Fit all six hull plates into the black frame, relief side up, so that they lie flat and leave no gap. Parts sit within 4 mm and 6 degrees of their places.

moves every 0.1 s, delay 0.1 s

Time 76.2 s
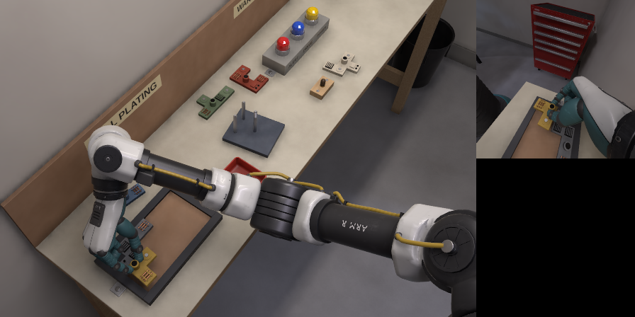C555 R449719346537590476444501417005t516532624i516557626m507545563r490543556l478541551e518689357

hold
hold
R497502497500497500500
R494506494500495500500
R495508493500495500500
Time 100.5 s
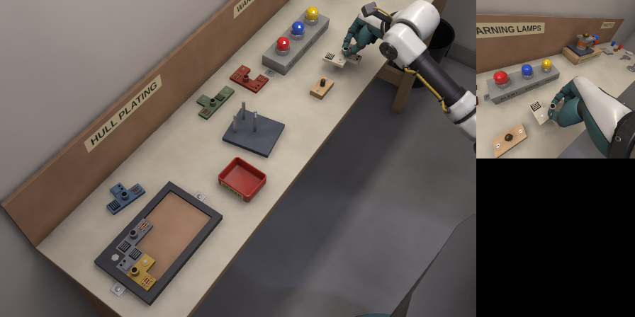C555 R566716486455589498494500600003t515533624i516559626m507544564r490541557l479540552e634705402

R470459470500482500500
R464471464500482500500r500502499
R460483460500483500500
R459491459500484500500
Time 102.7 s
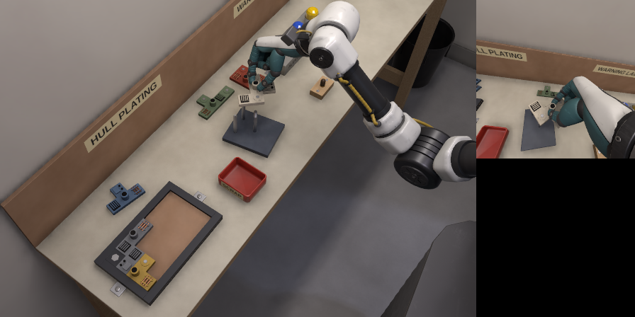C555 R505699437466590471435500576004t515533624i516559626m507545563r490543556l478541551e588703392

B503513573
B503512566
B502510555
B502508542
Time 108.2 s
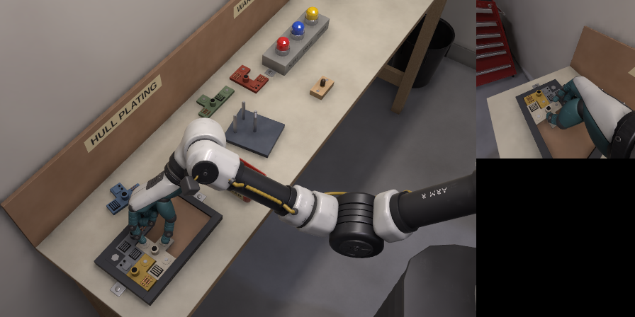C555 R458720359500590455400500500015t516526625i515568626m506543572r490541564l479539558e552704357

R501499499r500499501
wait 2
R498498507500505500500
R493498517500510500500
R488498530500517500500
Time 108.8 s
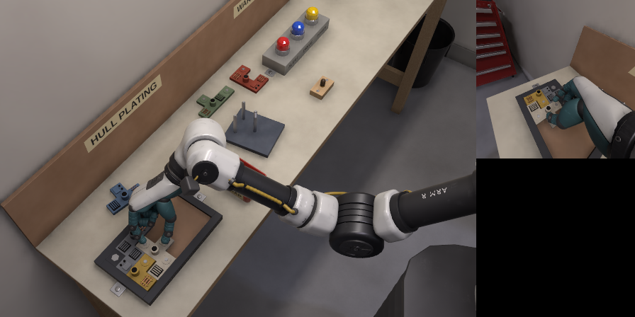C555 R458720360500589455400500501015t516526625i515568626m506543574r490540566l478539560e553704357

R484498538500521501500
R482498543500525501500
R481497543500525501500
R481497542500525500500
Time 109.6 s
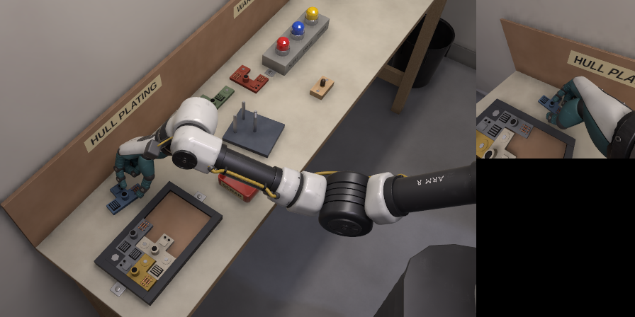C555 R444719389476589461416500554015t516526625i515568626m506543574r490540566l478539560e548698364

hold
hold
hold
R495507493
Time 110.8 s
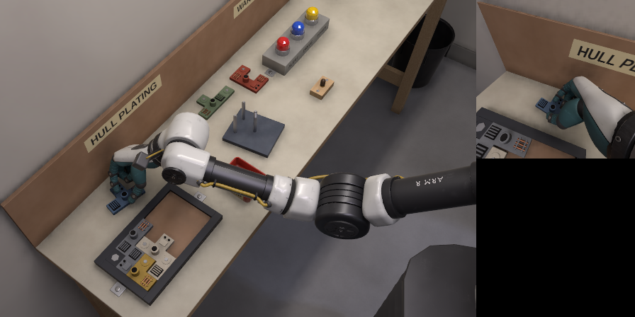C555 R439727389473589463419499559014t516526625i515568626m506543574r490540566l478539560e546696362

Ri500494500
Rt499501499i500493499
Ri500493500
Ri500494500
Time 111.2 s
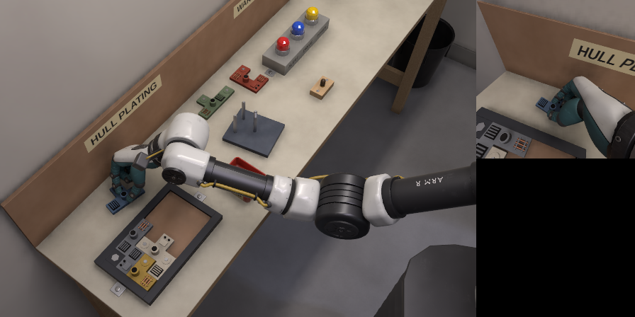C555 R439728389473589463419500559006t515531625i516561626m506543574r490540566l478539560e546696362

Rt500502499i500499499
Rt501508499i501496498m500500499r500500499l501500499
Rt501513497i501493497m500500497r500500497l501500497
Rt501511497i501492497
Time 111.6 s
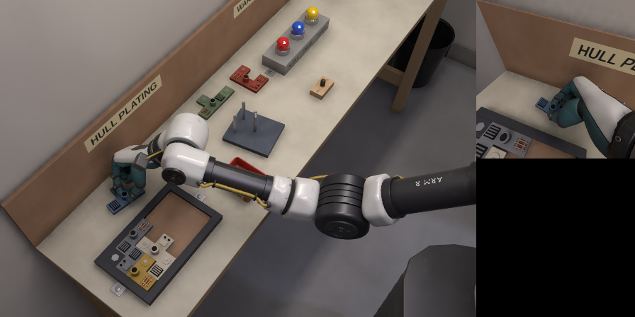C555 R439728389473589463419500559004t515532624i516559625m506543574r490540566l479539559e546696362

Ri502490497m500500497r500500497l501500497
Rm500500497r500500497l501500497
Rm500500497
Ri501490497m500500497r500500497l500500498
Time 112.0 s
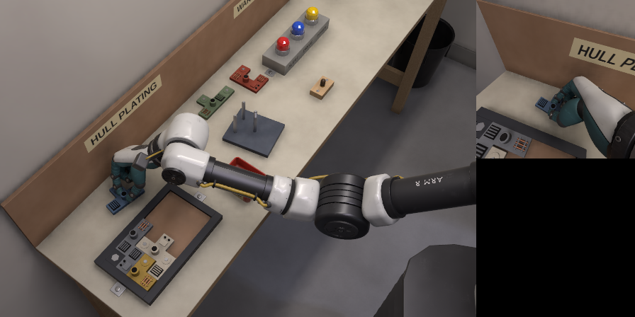C555 R439728389473589463419500559003t515533624i516559625m506544570r490540562l480539556e546696362

Rm500500497r500500497l500500498
hold
R502491499m500500497r500501497l500501498
R502478498500499500500
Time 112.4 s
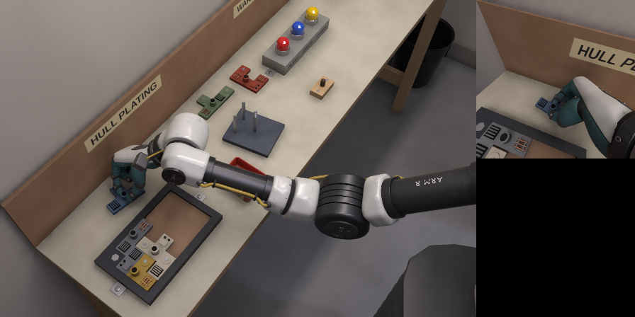C555 R439728389473589463419500559003t515533624i516559625m506544567r490540559l479539553e546696362

R507464494500498500500m500500497
R515454488500495500500
R527460479500493500500m500501498r499501499l500501499
R538473470500492500500
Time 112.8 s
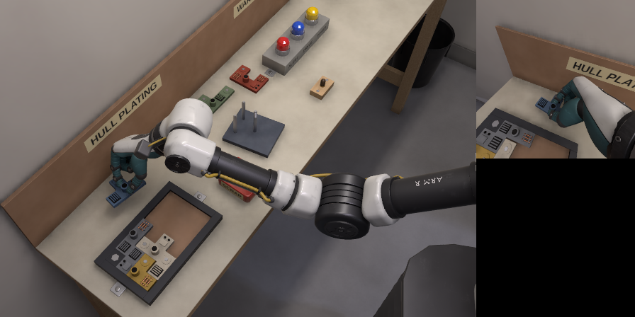C555 R443715387474589462417500556003t515533624i516559625m506544564r490541557l479540552e546697362

R543494466500492499500
R542513467500492499500r500502499l500501499
R532525474500493500500
R519530485
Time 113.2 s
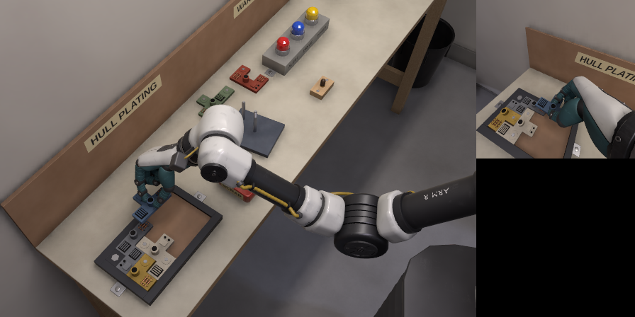C555 R456712376478589461413499549004t515533624i516559625m506545563r490542556l478541551e555706357

R508524494500498500500
hold
R501503498
hold
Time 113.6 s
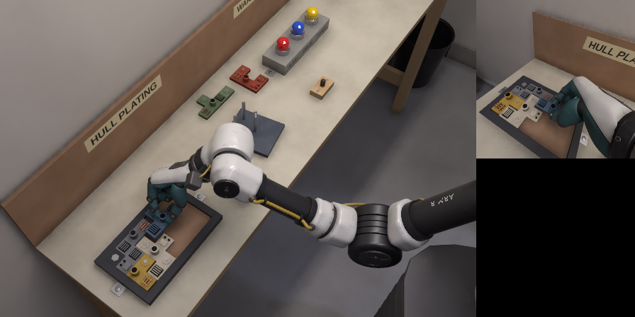C555 R461722373479589460411499545004t515533624i516559625m506545563r490543556l478542550e562711355

R501498498
hold
hold
R500500499500498500500
R499502499500497500500
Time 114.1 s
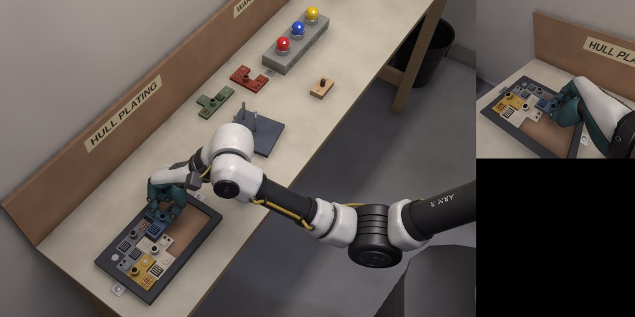C555 R461722373479589460411500545004t515533624i516559625m506545563r490543556l478542550e562711355

R500504499
R500504499
R501504499
R501504499
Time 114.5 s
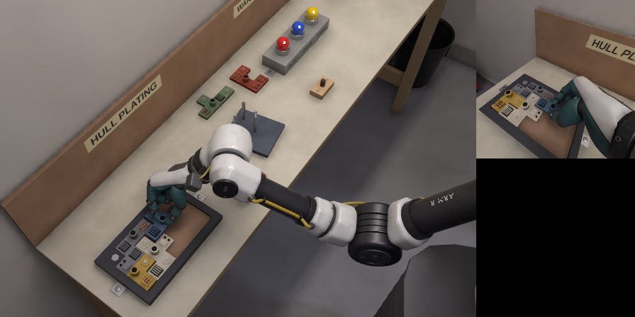C555 R461724373480589459410500543004t515533624i516559625m506545563r490543556l478542550e562711355

R501503497
R500501496500499500500
R500499496
R500499498
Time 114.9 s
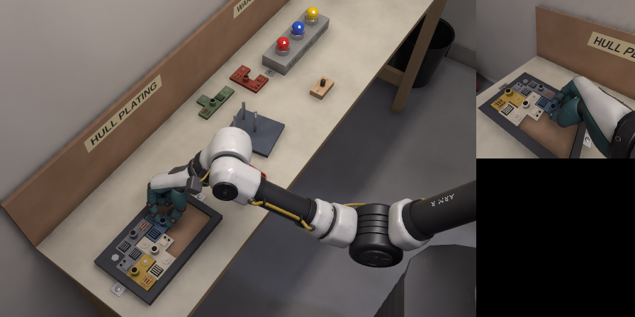C555 R461726372481589459409500542004t515533624i516559625m506545563r490543556l478542550e562712355

R501499499
hold
hold
Rt501507498i501493497
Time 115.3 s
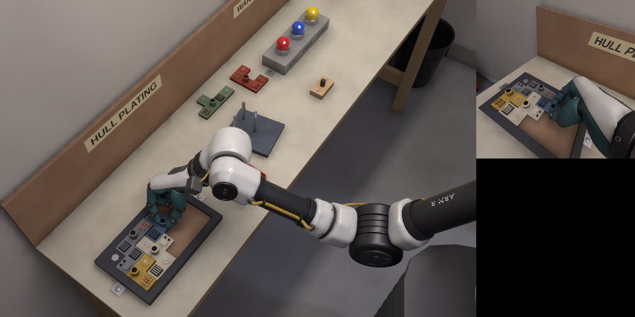C555 R461726372481589459409500542004t515533624i516559625m506545563r490543556l478542550e562712355

R501497499t500502499i500498499
Rt500499500i500501500
R501496499t500497500i500503500
R501495499t500495500i499505500
R501492499t500493500i499509500m500499505r500498504l501498502
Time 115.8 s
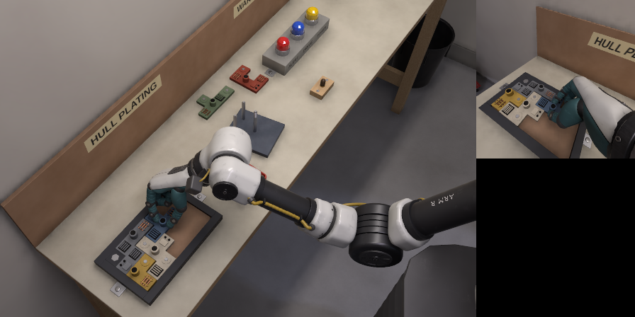C555 R461725372481589459409500542007t515531624i516561625m506545563r490543556l478542550e562712355

R503486502t500496500i499506500m500499504l501498505
R505482505m500499508r500498507l500499504
R505485505r500500504l500499506
Rm500501504r500500503
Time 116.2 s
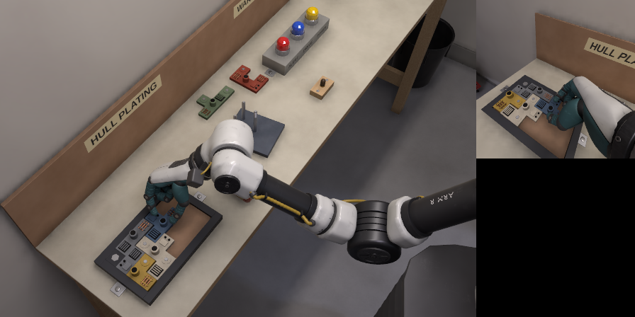C555 R461722373481589459409500542015t515526624i515568625m506544567r490541560l479540554e562711356

Rm500500502r500500502l501499504
Rm500500502r500500502
Rm500500502r500500502
R502492501500503500500m500500502r500500502
R505481505500509500500m500500502
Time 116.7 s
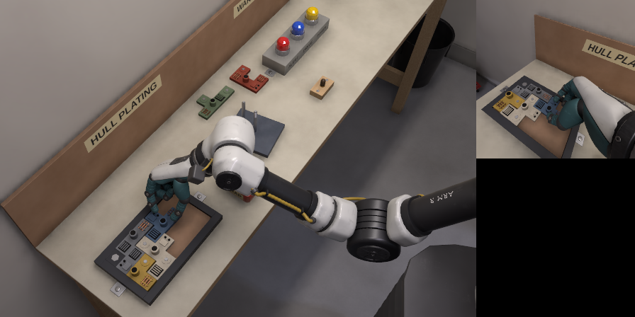C555 R462720374481589459409500542015t515526624i515568625m506543573r490541565l479539559e562711357

R508471511500517500500r500499501
R512467518500523500500
R515470525500525500500
R517475531501527500500
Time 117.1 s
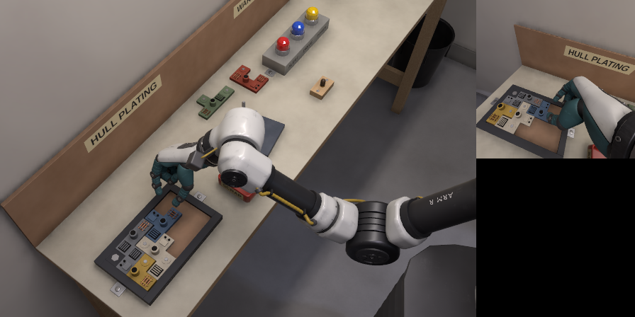C555 R465710379472589464421500562015t515526624i515568625m507543574r490540566l479539559e561710356

R519482536501527500500
R521488539500527500500
R524493543500527499500
R524496544500527499500
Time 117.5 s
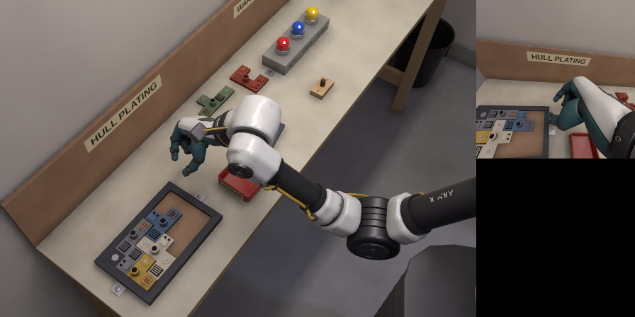C555 R472704394461589476448500585015t515526624i515568625m507543574r490540566l479539559e562711358

R524497545501527499500
R524498545501527500500
R524499545500527500500
R524499545500527500500
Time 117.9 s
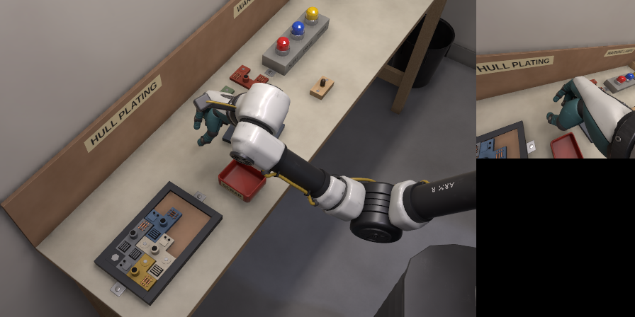C555 R480704413456589492481500598015t515526624i515568625m507543574r490540566l479539559e565711367

R523499545500527499500
R523498546501528499500
R523498545501527500500
R523498545500527500500
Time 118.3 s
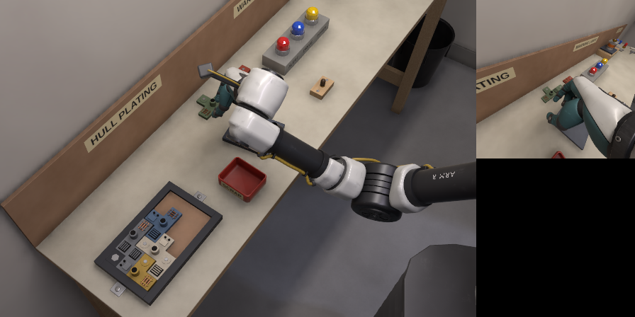C555 R489704431456589508517500599015t515526624i515568625m507543574r490540566l479539559e567708376

R523499544500527500500
R522501543500527500500
R520505541501527500500
R519510539500527499500
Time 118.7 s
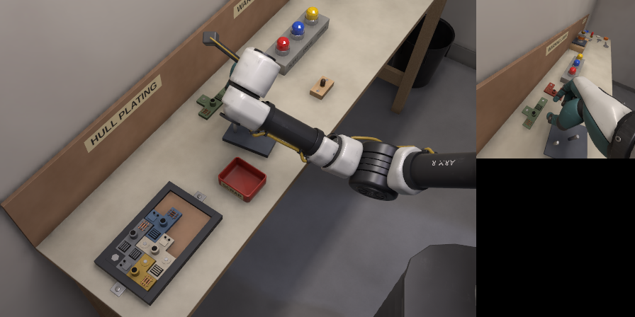C555 R496705447460589520546501589015t515526624i515568625m507543574r490540566l479539559e566703385

R517517535500527499500
R515524531500527500500
R513527525501525500500
R510525518501520500500
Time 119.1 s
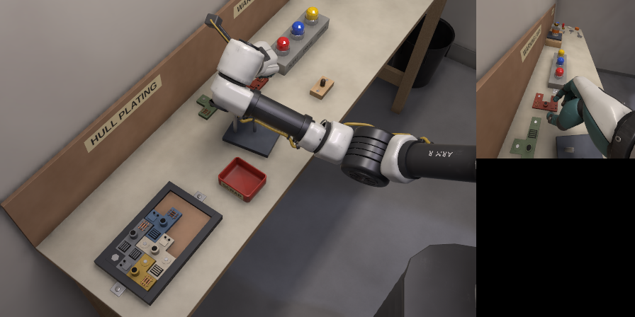C555 R503711462470590533575500567015t515526624i515568625m507543574r490540566l479539559e562697389

R506517509500513500500
R503508503500506500500
hold
hold
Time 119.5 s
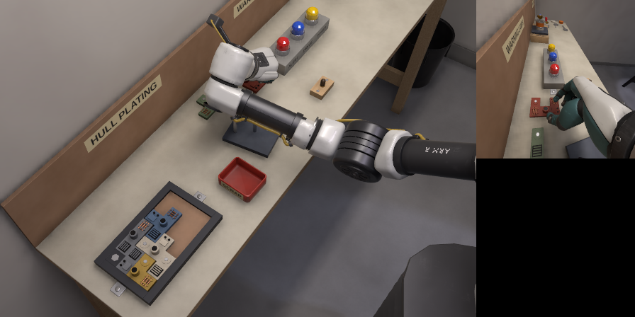C555 R506719468478590539587500550015t515526624i515568625m507543574r490540566l479539559e558694390

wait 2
R497506505
R495515511
R496520511
R498519506
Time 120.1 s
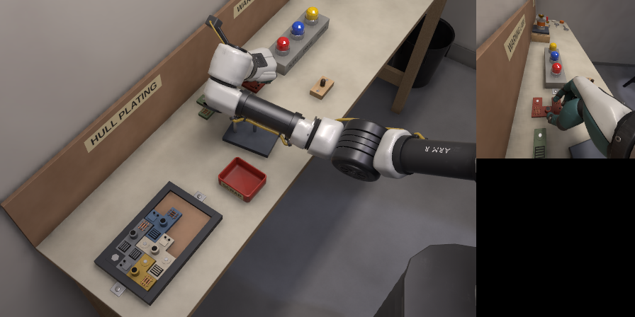C555 R505721469478590538586500550015t515526624i515568625m507543574r490540566l479539559e557692390

R500510501
R501503498
hold
Rt500504500i500495500
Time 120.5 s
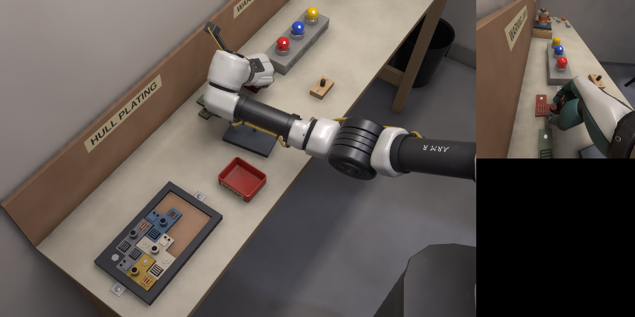C555 R504728472478590539586500550015t515526624i515568625m507543574r490540566l479539559e556691390

R501498499
Ri500495500
Rt500503500i501495500
Rt500503500i501495500
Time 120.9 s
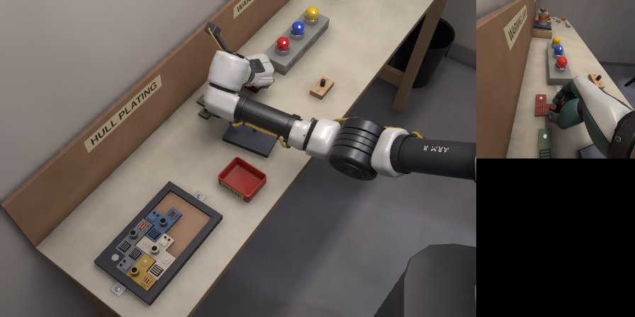C555 R504728471478590538586500550009t515529624i515564625m507543574r490540566l479539559e556691390

Ri501495500
Rt500503500i500495500
Rt500501500i500498499
Rt501505499i501494498m500500498r500500499l500501499
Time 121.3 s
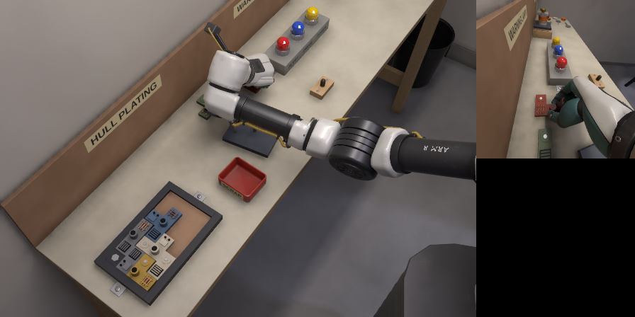C555 R504728471478590538586500550005t515531624i516559626m507543574r490540566l479539559e556691390

Rt501510497i502491496m500500497r500500497l501500497
hold
Rt500510497i501491497m500500497r500500497l501500497
Rm500500497r500500497l501500497
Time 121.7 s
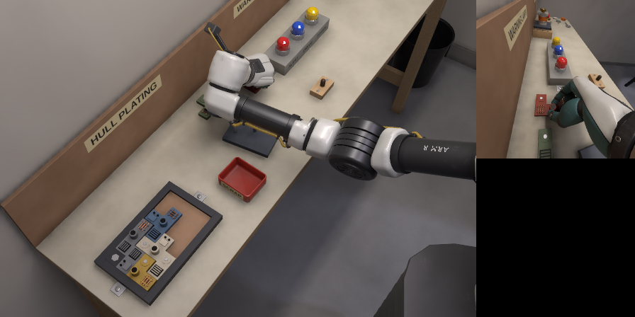C555 R504728471478590538586500550004t515532624i516558625m507543572r490540564l479539557e556691390

Rm500500497
Rt501509498m500500497r500500497l500500498
hold
Rm500500497r500501497l500501498
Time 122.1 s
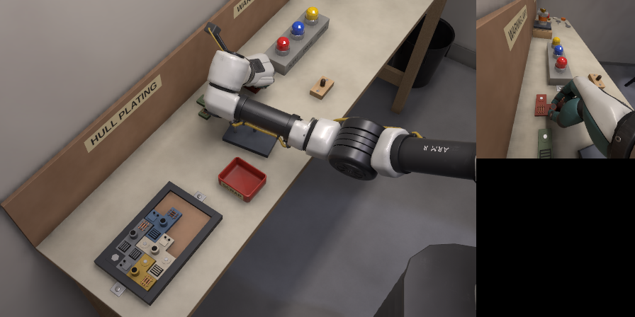C555 R504728471478590538586500550004t515532624i516558625m507544568r491540560l479539554e556691390

hold
R501497499m500500497
Rm500500497r499501498l500501499
hold
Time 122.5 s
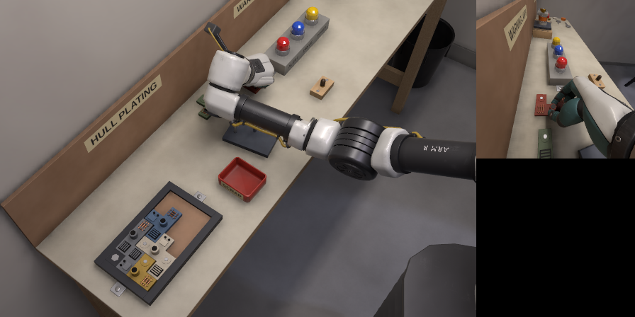C555 R504728471478590538586500550004t515533624i516558625m507544565r491541558l479540552e556691390

hold
R501484497500498500500m500501499r500502499l500501499
R500471496500494500500
R499462494500486501500
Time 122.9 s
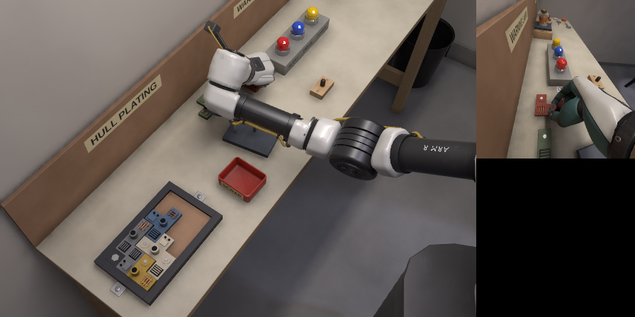C555 R504725471477590538586500552004t515533624i516558625m507544563r490542556l478541551e556691390

R499462491500479501500
R499463489500474500500
R498464487501472500500
R496468485501472500500
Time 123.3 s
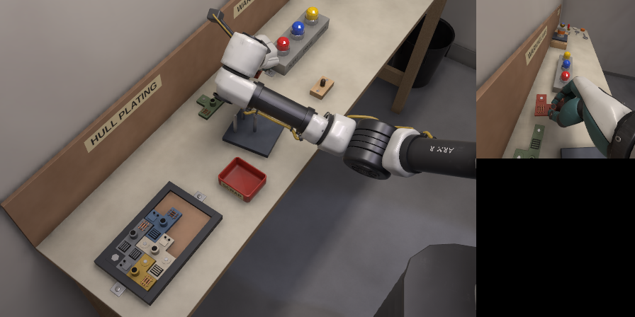C555 R503711468467590530568500573004t515533624i516558625m507545563r490543556l478542551e564696393

R494473483500472500500
R492478479500472500500
R492482477500473500500
R491486474500473500500
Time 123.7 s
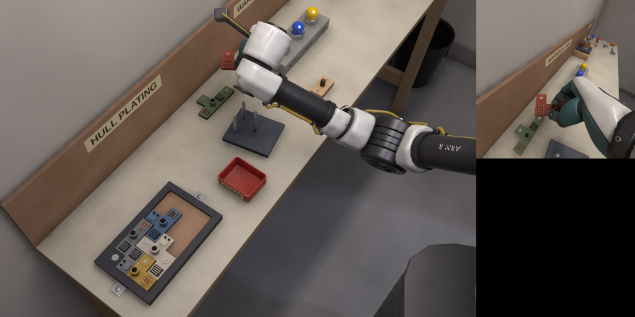C555 R500702461459589517537500593004t515533624i516558625m507545563r490543556l478542551e573698397

R490489472500472500500
R489492470500472500500
R488495469500473500500
R487497468500473500500
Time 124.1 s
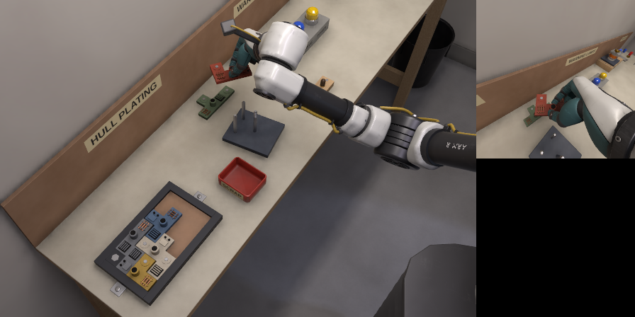C555 R496699450456590501501499600004t515533624i516558625m507545563r490543556l478542551e581700400

R486498467500472501500
R486498466499472500500
R487497467499473500500
R486497467500473500500
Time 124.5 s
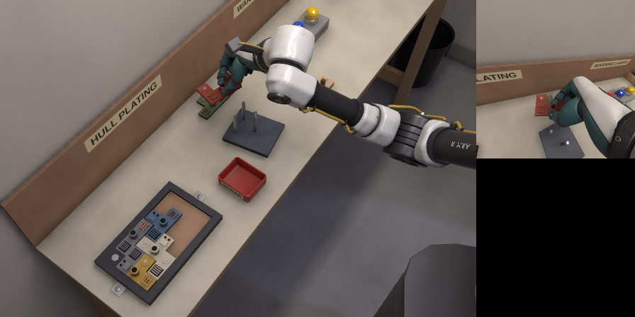C555 R490699437458590485466500594004t515533624i516558625m507545563r490543556l478542551e585700402

R486498467500473501500
R485498466500472501500
R486498466500472500500
R485498466500472500500
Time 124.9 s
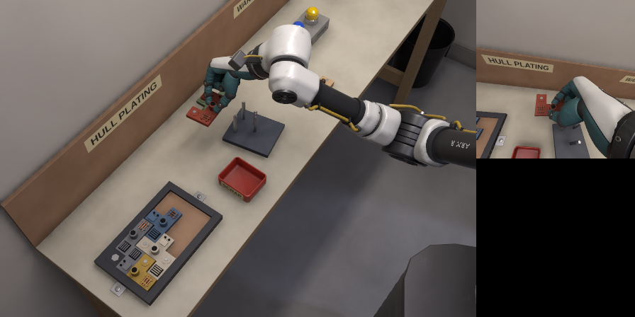C555 R485699424466590471434499576004t515533624i516558625m507545563r490543556l478542551e585700402

R485498466500473500500
R485498466500473500500
R486498466500473500500
R486499466500472500500
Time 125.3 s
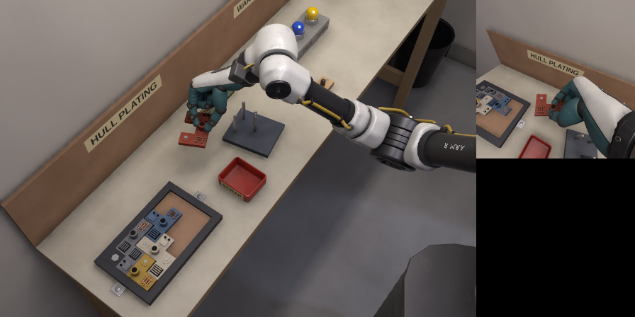C555 R480699411479590461412500547004t515533624i516558625m507545563r490543556l478542551e578699399

R486500467500472501500
R486502467500472501500
R487505469500473500500
R487508471500473500500
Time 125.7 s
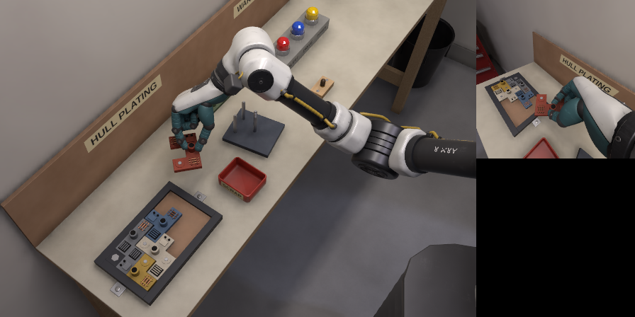C555 R475700400492590457401499517004t515533624i516558625m507545563r490543556l478542551e568698394

R488512473500473500500
R490518476500473500500
R491523479500473500500
R492527481500473500500
